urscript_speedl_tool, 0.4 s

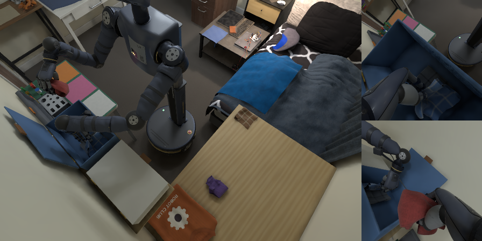R -675 806 579, -8 93 -37, -17 -38 -91, 18, tips 14 32 125, 21 65 125, 4 64 125, -13 59 122, -28 61 110. L -525 971 370, 30 88 -36, 56 -47 -68, 0, tips 14 -38 125, 23 -51 126, 5 -52 127, -12 -44 120, -27 -49 109. Base. Camera 1310, -3 90 44, 100 3 0

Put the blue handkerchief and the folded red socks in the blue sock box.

speedl(in_tool([0.000, 0.000, 0.000, 0.00, 0.00, 0.00]), a=5) # right
rq_move(215) # right
set_thumb([0.000, 0.000, 0.000]) # right
set_index([0.000, 0.000, 0.000]) # right
set_middle([0.000, 0.000, 0.000]) # right
set_ring([0.000, 0.000, 0.000]) # right
set_little([0.000, 0.000, 0.000]) # right
speedl(in_tool([-0.007, -0.044, 0.014, 0.01, 0.06, -0.13]), a=5) # left
rq_move(255) # left
set_thumb([0.000, 0.000, 0.000]) # left
set_index([0.000, 0.000, 0.000]) # left
set_middle([0.000, 0.000, 0.000]) # left
set_ring([0.000, 0.000, 0.000]) # left
set_little([0.000, 0.000, 0.000]) # left
set_base([0.000, 0.000, 0.000])
